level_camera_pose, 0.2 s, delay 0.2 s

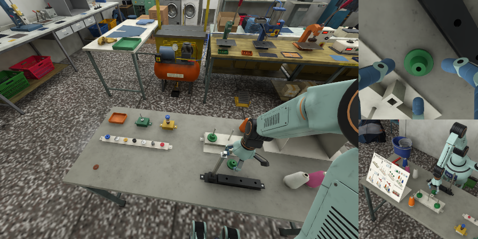R 279 621 276, 0 100 1, -98 0 -20, 72, tips 0 -44 146, 38 22 146, -38 22 146. Base. Camera 1483, 0 76 65, 100 0 0
R570655319500600501402500480072t500500500i500500500m500500500 B500500500

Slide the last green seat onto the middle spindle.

R570664319500600501402500480060t500507499i491495499m509495499
